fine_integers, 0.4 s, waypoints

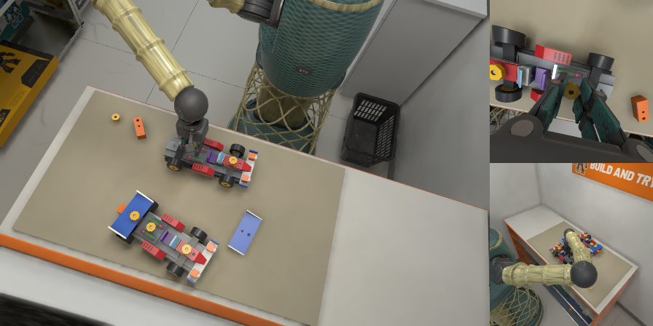R 569 -277 117, 1 0 -100, -7 -100 0, 23. Base. Camera 1020 -96 1083, -42 -1 -91, -26 96 11
56862,-27721,11667,31379,-1064,172,2260,0,0,0

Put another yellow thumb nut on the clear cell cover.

56275,-27171,11037,31484,-518,28,0,-2,2,-5
